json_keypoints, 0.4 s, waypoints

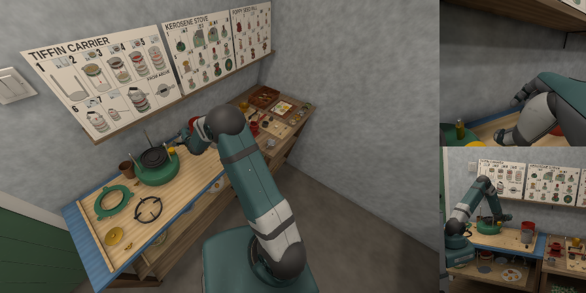R 668 305 128, 33 60 -73, 95 -20 26, 30, tips 15 16 124, 15 77 125, 6 43 74. Base. Camera 18 161 773, 65 -10 -75, -15 -99 0
{"arm": {"points": [629.2, 232.6, 215.2, 644.8, 310.0, 121.5, 692.0, 300.3, 134.5], "thumb": [14.8, 15.5, 124.5], "index": [15.0, 77.5, 125.1], "middle": [6.0, 43.4, 74.0]}, "base": [0.0, 0.0, 0.000]}

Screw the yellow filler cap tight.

{"arm": {"points": [627.3, 255.9, 235.5, 632.9, 314.8, 128.4, 679.9, 313.0, 140.8], "thumb": [15.0, 16.5, 124.3], "index": [15.2, 76.9, 124.9], "middle": [6.0, 43.4, 74.7]}}
